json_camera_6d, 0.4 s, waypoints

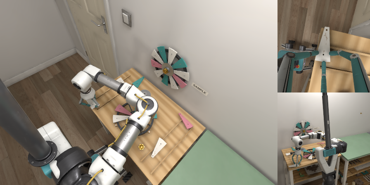R -316 80 969, -8 47 88, 91 -33 27, 37, tips 0 -25 197, 20 15 198, -21 12 198. Camera 867, 1 -56 -83
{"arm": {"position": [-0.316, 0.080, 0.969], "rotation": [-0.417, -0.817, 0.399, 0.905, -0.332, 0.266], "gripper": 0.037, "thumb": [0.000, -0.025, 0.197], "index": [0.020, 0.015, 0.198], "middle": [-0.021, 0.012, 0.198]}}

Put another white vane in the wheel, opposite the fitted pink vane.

{"arm": {"position": [-0.313, 0.072, 0.956], "rotation": [-0.417, -0.816, 0.400, 0.905, -0.332, 0.266], "gripper": 0.022, "thumb": [0.000, 0.009, 0.184], "index": [-0.024, -0.014, 0.175], "middle": [0.022, -0.013, 0.176]}}
